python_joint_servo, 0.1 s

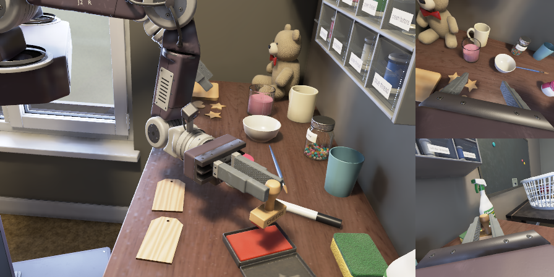R joints 14 81 108 -130 96 7, 452 -491 127, 45 -90 1, -90 -45 -1, 25. L joints -18 43 128 -1 -35 1, 516 38 128, 67 -23 -71, -31 -95 1, 88. Torso joints 722. Camera 195 -921 461, 29 84 -46, 95 -30 6
right.servo_j([0.246, 1.414, 1.879, -2.272, 1.677, 0.127])
right.gripper.move(0.025)
left.servo_j([-0.308, 0.747, 2.227, -0.025, -0.617, 0.022])
left.gripper.move(0.088)
torso.move(0.722)

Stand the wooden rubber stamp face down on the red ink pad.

right.servo_j([0.249, 1.510, 1.793, -2.284, 1.668, 0.123])
right.gripper.move(0.000)
left.servo_j([-0.308, 0.748, 2.227, -0.024, -0.618, 0.022])
